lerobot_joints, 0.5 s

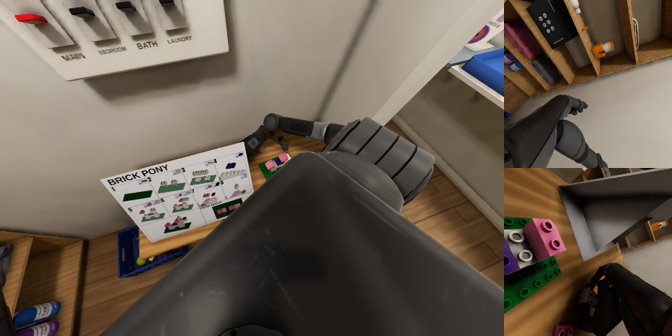R joints 1 54 -24 88 95 -50 -107, 369 -331 747, 37 0 -93, -1 100 0, 16, tips 17 25 107, 17 67 108, 7 44 64, -9 41 58, -21 41 52. L joints 11 37 -9 123 -16 -62 163, 534 356 1128, 97 -21 13, -25 -88 40, 96, tips 15 12 123, 21 -106 124, 4 -106 125, -13 -107 122, -28 -104 102. Torso joints 364. Base. Head -44 62. Camera 38 -45 1437, 33 -33 -88, -69 -72 0
{"right_j1.pos": 1.2, "right_j2.pos": 53.7, "right_j3.pos": -23.6, "right_j4.pos": 88.0, "right_j5.pos": 94.9, "right_j6.pos": -50.1, "right_j7.pos": -107.3, "right_grip.pos": 16, "right_thumb_x.pos": 17.4, "right_thumb_y.pos": 24.8, "right_thumb_z.pos": 106.9, "right_index_x.pos": 17.4, "right_index_y.pos": 66.7, "right_index_z.pos": 108.1, "right_middle_x.pos": 6.7, "right_middle_y.pos": 43.9, "right_middle_z.pos": 64.0, "right_ring_x.pos": -9.4, "right_ring_y.pos": 40.9, "right_ring_z.pos": 57.7, "right_little_x.pos": -21.2, "right_little_y.pos": 40.5, "right_little_z.pos": 52.0, "left_j1.pos": 11.0, "left_j2.pos": 37.0, "left_j3.pos": -8.5, "left_j4.pos": 122.6, "left_j5.pos": -15.7, "left_j6.pos": -61.8, "left_j7.pos": 163.3, "left_grip.pos": 100, "left_thumb_x.pos": 15.1, "left_thumb_y.pos": 12.0, "left_thumb_z.pos": 123.1, "left_index_x.pos": 21.1, "left_index_y.pos": -105.7, "left_index_z.pos": 124.2, "left_middle_x.pos": 4.0, "left_middle_y.pos": -106.2, "left_middle_z.pos": 125.3, "left_ring_x.pos": -12.5, "left_ring_y.pos": -106.9, "left_ring_z.pos": 121.5, "left_little_x.pos": -28.1, "left_little_y.pos": -104.4, "left_little_z.pos": 102.2, "t1.pos": 364.0, "forward.pos": 0.0, "left.pos": 0.0, "turn_left.pos": 0.0, "pan.pos": -44.0, "tilt.pos": 61.9}

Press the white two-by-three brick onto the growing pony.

{"right_j1.pos": -3.7, "right_j2.pos": 60.2, "right_j3.pos": -20.1, "right_j4.pos": 98.5, "right_j5.pos": 91.6, "right_j6.pos": -43.5, "right_j7.pos": -89.7, "right_grip.pos": 1, "right_thumb_x.pos": 18.0, "right_thumb_y.pos": 36.2, "right_thumb_z.pos": 102.3, "right_index_x.pos": 19.6, "right_index_y.pos": 54.5, "right_index_z.pos": 102.6, "right_middle_x.pos": 6.6, "right_middle_y.pos": 44.9, "right_middle_z.pos": 62.4, "right_ring_x.pos": -10.4, "right_ring_y.pos": 41.7, "right_ring_z.pos": 56.8, "right_little_x.pos": -20.9, "right_little_y.pos": 40.6, "right_little_z.pos": 51.8, "left_j1.pos": 11.0, "left_j2.pos": 37.0, "left_j3.pos": -8.5, "left_j4.pos": 122.6, "left_j5.pos": -15.7, "left_j6.pos": -61.8, "left_j7.pos": 163.3, "left_grip.pos": 100, "left_thumb_x.pos": 15.1, "left_thumb_y.pos": 12.0, "left_thumb_z.pos": 123.1, "left_index_x.pos": 21.1, "left_index_y.pos": -105.7, "left_index_z.pos": 124.2, "left_middle_x.pos": 4.0, "left_middle_y.pos": -106.2, "left_middle_z.pos": 125.3, "left_ring_x.pos": -12.5, "left_ring_y.pos": -106.9, "left_ring_z.pos": 121.5, "left_little_x.pos": -28.1, "left_little_y.pos": -104.4, "left_little_z.pos": 102.2, "t1.pos": 364.0, "forward.pos": 0.0, "left.pos": 0.0, "turn_left.pos": 0.0, "pan.pos": -43.9, "tilt.pos": 61.9}
